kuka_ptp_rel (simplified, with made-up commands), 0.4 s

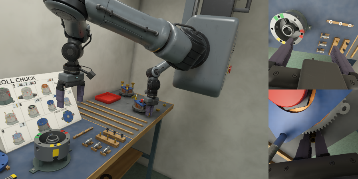R joints 80 60 -120 120 -58 -22 -6, 319 -296 872, 0 0 -100, -49 -87 0, 15. L joints 116 51 -124 113 -72 10 149, 447 293 1074, 0 0 -100, 0 -100 0, 94. Torso joints 590. Base. Camera -107 831 1376, 43 -86 -28, -87 -48 14

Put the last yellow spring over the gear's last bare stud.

R: PTP_REL {A1 2.27, A2 1.47, A3 1.10, A4 2.70, A5 -3.18, A6 1.11, A7 1.80}
R: GRIP(8.8)
